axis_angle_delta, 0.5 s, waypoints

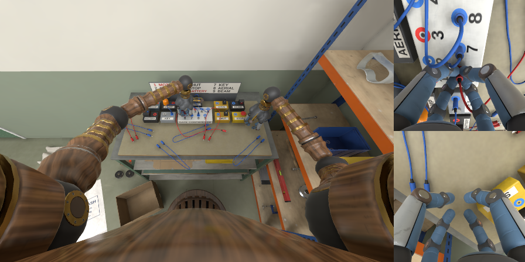R 628 -390 99, 0 1 -100, 100 1 0, 33, tips 0 -26 178, 26 0 179, 0 27 179, -26 0 178. L 730 86 83, -2 8 -100, -71 -70 -4, 6, tips 0 13 179, 13 1 178, 1 -13 179, -13 0 179. Base. Head 0 60. Camera 99 -2 919, 50 0 -87, 0 -100 0

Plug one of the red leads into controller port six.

right position: 0.3 0.0 -0.2; rotation: 0.01 0.63 0.77 0.2; gripper: 3.3; thumb: 0.0 0.0 0.0; index: 0.0 0.0 0.0; middle: 0.0 0.0 0.0
left position: 0.1 0.0 -0.1; rotation: -0.34 0.90 -0.27 0.2; gripper: 0.0; thumb: 0.0 -3.1 -2.4; index: -4.4 -0.1 -3.8; middle: -0.1 4.6 -4.0; ring: 4.6 0.0 -4.0
base: 0.0 0.0 0.0
head: 0.1 0.0
